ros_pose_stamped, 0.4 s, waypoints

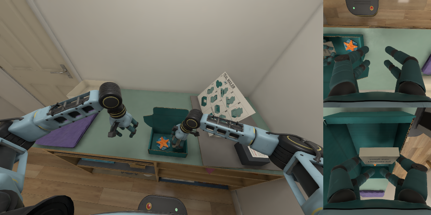R 435 -39 107, 1 31 -95, -100 2 -1, 64, tips 18 -36 131, 19 44 131, -19 14 127, -19 -13 127. L 382 196 247, 0 0 -100, 0 100 0, 34, tips 19 25 131, 19 -25 131, -19 -25 131, -19 25 131. Base. Camera 134 8 694, 68 6 -73, 9 -100 0
right_pose: {position: {x: 0.4348, y: -0.0389, z: 0.1073}, orientation: {x: -0.693, y: 0.703, z: 0.108, w: 0.113}}
right_gripper: {position: 0.0636}
right_thumb: {thumb_x: 0.0181, thumb_y: -0.0359, thumb_z: 0.1310}
right_index: {index_x: 0.0186, index_y: 0.0438, index_z: 0.1309}
right_middle: {middle_x: -0.0186, middle_y: 0.0138, middle_z: 0.1271}
right_ring: {ring_x: -0.0186, ring_y: -0.0131, ring_z: 0.1271}
left_pose: {position: {x: 0.3820, y: 0.1965, z: 0.2470}, orientation: {x: 0.000, y: -1.000, z: -0.001, w: 0.001}}
left_gripper: {position: 0.0339}
left_thumb: {thumb_x: 0.0186, thumb_y: 0.0247, thumb_z: 0.1307}
left_index: {index_x: 0.0186, index_y: -0.0254, index_z: 0.1309}
left_middle: {middle_x: -0.0186, middle_y: -0.0249, middle_z: 0.1308}
left_ring: {ring_x: -0.0186, ring_y: 0.0249, ring_z: 0.1314}
base: {forward: 0.0000, left: 0.0000, turn_left: 0.000}

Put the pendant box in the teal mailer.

right_pose: {position: {x: 0.4411, y: -0.0392, z: 0.0776}, orientation: {x: -0.693, y: 0.704, z: 0.108, w: 0.113}}
right_gripper: {position: 0.0499}
right_thumb: {thumb_x: 0.0181, thumb_y: -0.0220, thumb_z: 0.1290}
right_index: {index_x: 0.0186, index_y: 0.0201, index_z: 0.1288}
right_middle: {middle_x: -0.0186, middle_y: 0.0138, middle_z: 0.1270}
right_ring: {ring_x: -0.0186, ring_y: -0.0129, ring_z: 0.1270}
left_pose: {position: {x: 0.3818, y: 0.1962, z: 0.2472}, orientation: {x: 0.000, y: -1.000, z: -0.002, w: 0.001}}
left_index: {index_x: 0.0186, index_y: -0.0251, index_z: 0.1307}
left_middle: {middle_x: -0.0186, middle_y: -0.0250, middle_z: 0.1308}
left_ring: {ring_x: -0.0186, ring_y: 0.0255, ring_z: 0.1309}
base: {forward: 0.0000, left: -0.0002, turn_left: 0.000}
